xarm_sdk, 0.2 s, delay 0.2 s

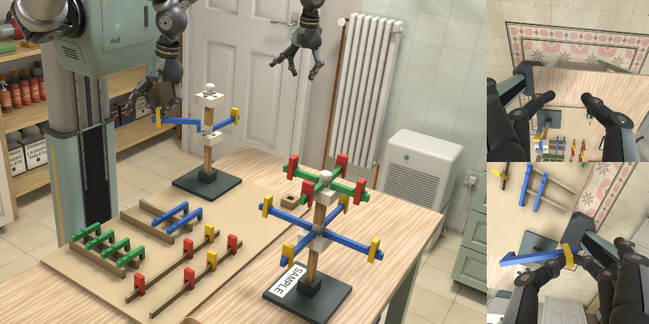R 332 -92 277, -12 -7 -99, -86 -49 14, 4, tips 0 -10 142, 23 78 145, 0 12 145, -23 77 145. L 479 404 295, -1 0 -100, 100 1 -1, 41, tips 0 30 145, 23 -103 129, 0 -28 147, -23 -102 130. Base. Camera 1214 -1026 795, -49 74 -46, 82 57 6
right.set_servo_cartesian([332.2, -91.5, 276.8, 172.2, -0.1, -60.3])
right.set_gripper_position(26)
right.move_thumb(0.0, -9.8, 142.0)
right.move_index(23.0, 77.8, 145.3)
right.move_middle(0.0, 11.8, 145.5)
right.move_ring(-23.0, 77.3, 145.1)
left.set_servo_cartesian([478.8, 403.7, 295.1, -179.5, 0.3, 90.3])
left.set_gripper_position(274)
left.move_thumb(0.0, 30.4, 145.2)
left.move_index(23.0, -102.9, 128.7)
left.move_middle(0.0, -27.9, 146.9)
left.move_ring(-23.0, -101.6, 130.1)
base.move(0.0, 0.0, 0.0)

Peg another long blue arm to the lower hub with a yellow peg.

right.set_servo_cartesian([284.0, 8.1, 274.3, 170.9, 0.3, -81.2])
right.set_gripper_position(0)
right.move_thumb(0.0, 26.9, 114.8)
right.move_index(23.0, 77.7, 145.3)
right.move_middle(0.0, -43.2, 91.5)
right.move_ring(-23.0, 77.3, 145.0)
left.set_servo_cartesian([478.1, 403.7, 295.3, -179.5, 0.3, 90.3])
left.set_gripper_position(270)
left.move_thumb(0.0, 30.0, 145.1)
left.move_index(23.0, -103.7, 127.8)
left.move_middle(0.0, -27.8, 147.0)
left.move_ring(-23.0, -103.2, 129.4)
base.move(-0.1, 0.0, 0.0)
